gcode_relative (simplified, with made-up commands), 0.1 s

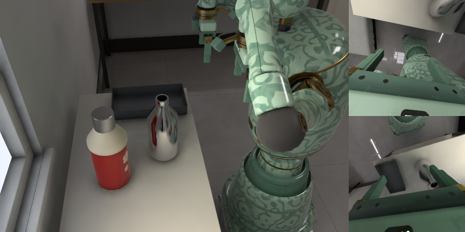R 342 -66 1103, -1 0 -100, 0 100 0, 110. L 279 209 1156, 0 0 -100, 0 -100 0, 110. Base. Camera 511 936 1688, -5 -75 -66, -100 7 0

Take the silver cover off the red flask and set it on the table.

M100 (base) 8.9 1.2 -0.4
